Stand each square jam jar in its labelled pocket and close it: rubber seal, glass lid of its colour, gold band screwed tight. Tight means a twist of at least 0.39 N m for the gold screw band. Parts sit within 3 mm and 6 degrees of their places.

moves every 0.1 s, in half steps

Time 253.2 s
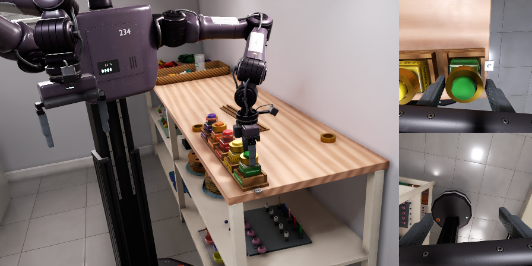C521 R426568447500600500414500450110e357486472 L527634536500600500522500402066e546538602

L497500503500394500500
L499498501500394500500
L499498501500392500500e501498496
L499498501500408500500
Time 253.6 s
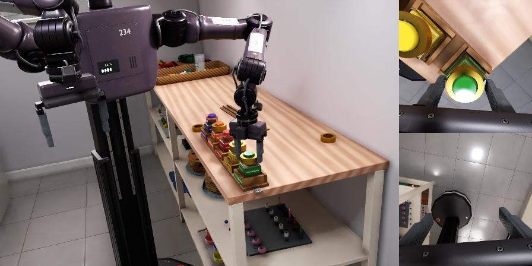C521 R426568447500600500414500450110e357486472 L526634536500600500586500449066e545539602

L499498501500452500500
hold
L499500501500498500500
L499500501500500500460
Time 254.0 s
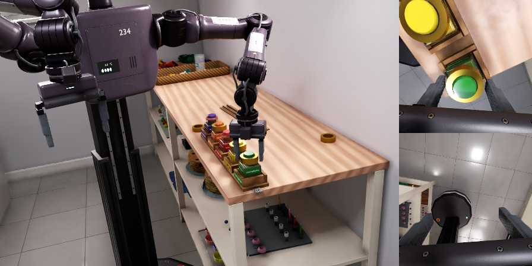C521 R426568447500600500414500450110e357486472 L527634536500600500595500469066e545539602

L499498501500500500460
L497498503500500500460
hold
L499498501501500499490
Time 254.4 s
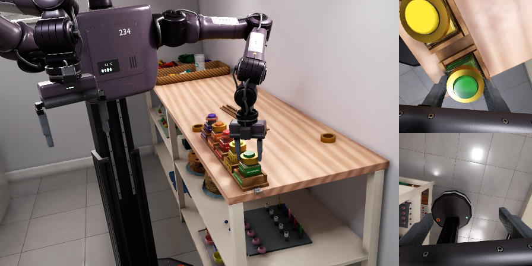C521 R426568447500600500414500450110e357486472 L526634536500600500595500469057e545539602

L499498501500500500490
L499498501500518500490
L499500501500558500500
L499500501500594500500
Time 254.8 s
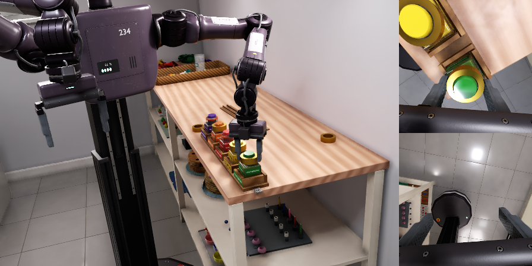C521 R426568447500600500414500450110e357486472 L526634536500600500589500455057e546539602

L500500503500614500500
L500500503500618500500
L501500501500614500500
L500500500500602500500
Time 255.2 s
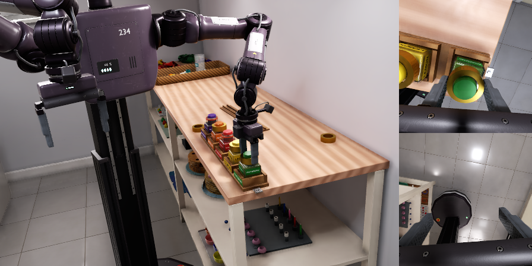C521 R426568447500600500414500450110e357486472 L526634536500600500531500405057e545539602

L499500501500558500500
L497500500
hold
hold
L497500500500510500513
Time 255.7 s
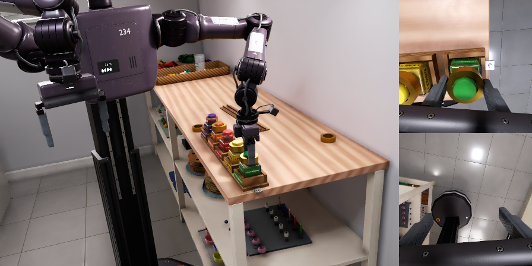C521 R426568447500600500414500450110e357486472 L527634536500600500509500400057e545539602

hold
hold
hold
hold
hold
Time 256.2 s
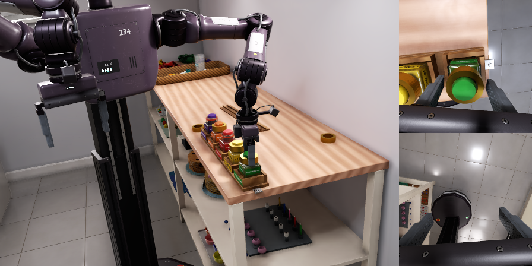C521 R426568447500600500414500450110e357486472 L527634536499600500506500400070e546539602

hold
L497486503
L499466501
L497466500500472500500
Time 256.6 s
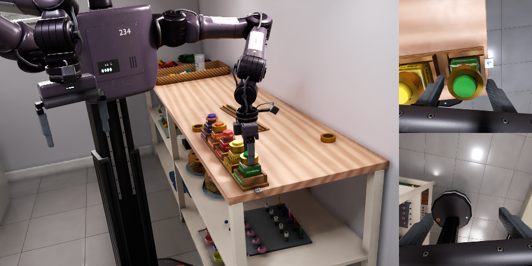C521 R426568447500600500414500450110e357486472 L527631536500600500505500400070e545538603

L496482501500426500500e501492496
L499494501501400499500
L500496500500394500500
L499496501500392500500
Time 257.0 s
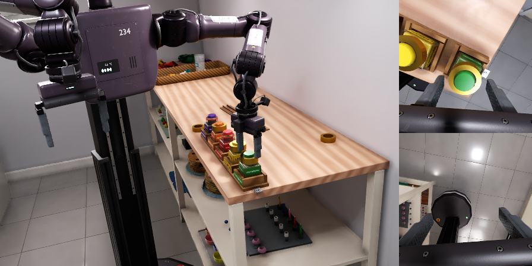C521 R426568447500600500414500450110e357486472 L527629536500600500566500425070e546537603

L497496503500392500500
L496494501500392500500
L499494501500392500500
L499496501501392499500
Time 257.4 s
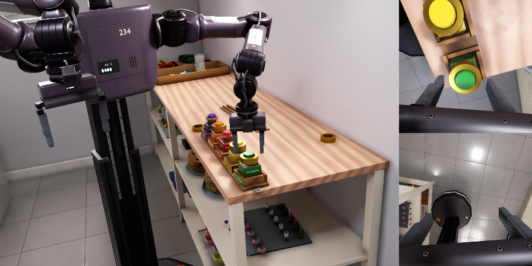C521 R426568447500600500414500450110e357486472 L527628536499600500600501498070e545538604

L497496500501394499500e503500491
L497496500499394499500
L499494501499392499500
L497494503500392500500
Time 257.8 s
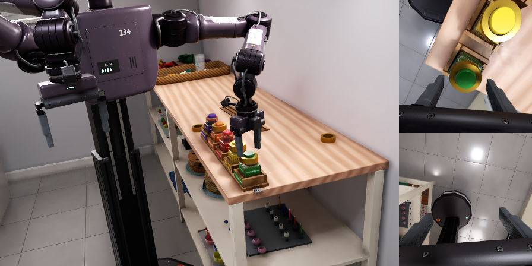C521 R426568447500600500414500450110e357486472 L527627536500600500570500572070e545538604

L499496501500392500500
L499496501500392500500
L497496500500392500506
L506482508500414500500
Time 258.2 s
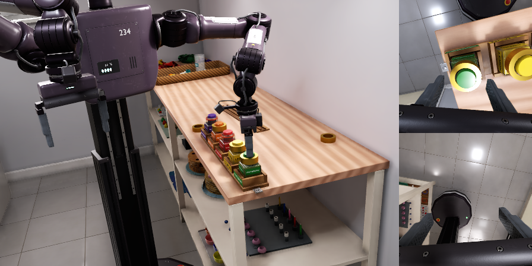C521 R426568447500600500414500450110e357486472 L527626536500600500495500600070e545538604

L521464521500448500500
L537464534500466500500
L549482545500468500500
L556500549500466500500
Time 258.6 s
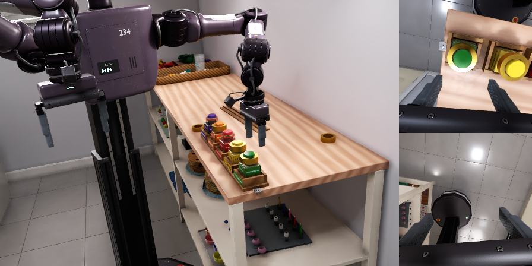C521 R426568447500600500414500450110e357486472 L534620542500600500462500592076e543534613

L556510549500466500500
L554514548500466500500
L554516548500466500500
L554516548500466500500
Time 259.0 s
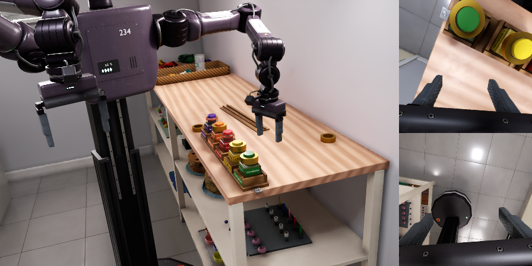C521 R426568447500600500414500450110e357486472 L547624553499600500439500579076e539530622

L553516549501466499500
L554514548501466499500
L554514548500466500500
L554516548499466499500
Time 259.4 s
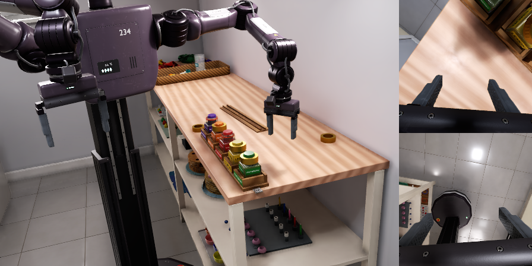C521 R426568447500600500414500450110e357486472 L560627564499600500420499560076e536528627

L553516546499466499500
L553516549501464499500
L553514546500466500500
L553514546500466500500e503508500
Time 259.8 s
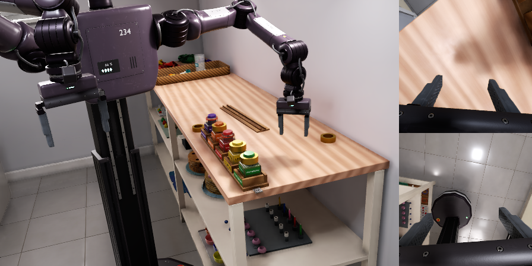C521 R426568447500600500414500450110e357486472 L572631574499600500407500537076e535527628

L554516548501466499500e506512497
L553516546500466497500
L553514546499466499500
L553514549500466500500
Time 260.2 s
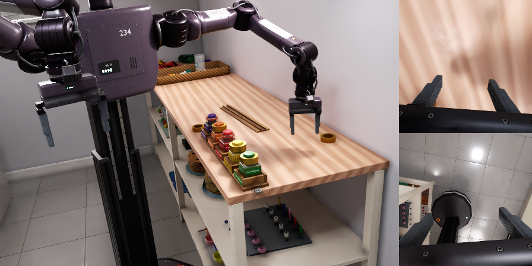C521 R426568447500600500414500450110e357486472 L585635584500600500401500511076e536529627

L553514549500466500500
L553516546500464500500
L556516546501464499500
L556516549501470499500
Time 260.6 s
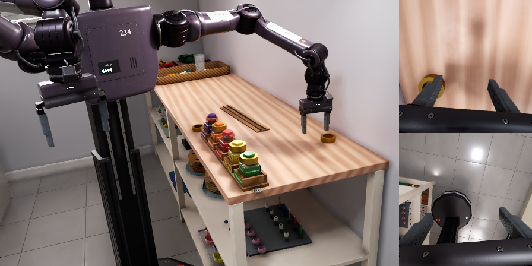C521 R426568447500600500414500450110e357486472 L598639595499600500401499484076e539532622

L556518552500474500500
L557520550500482500500e523534436
L554524550501492499500e522544423
L543512531
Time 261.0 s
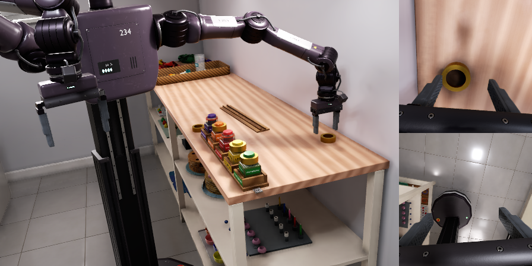C521 R427568447500600500414500450110e357486472 L611644606499600500404499470076e544540609

L514506517
L500496506500500497500
L494496503
hold
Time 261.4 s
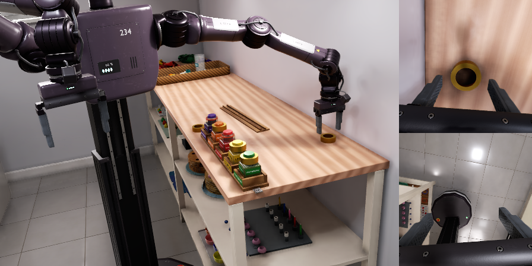C521 R426568447500600500414500450110e356486472 L613645608500600500404500470076e544542607

L496508501
L494522503
L493530501
L494528500
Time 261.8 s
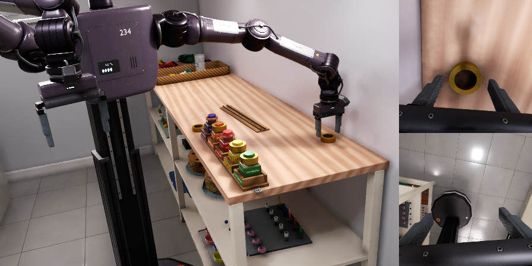C521 R427568447500600500414500450110e357486472 L613650608500600500404500470076e544545605

L496522501
L494518500
L494510500
L496502501
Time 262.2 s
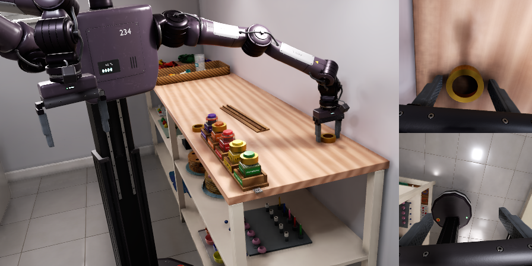C521 R426568447500600500414500450110e357486472 L613654608500600500404500470076e544549602

hold
L496498501500500500460
L496496501500500500460
L494496500500500500460
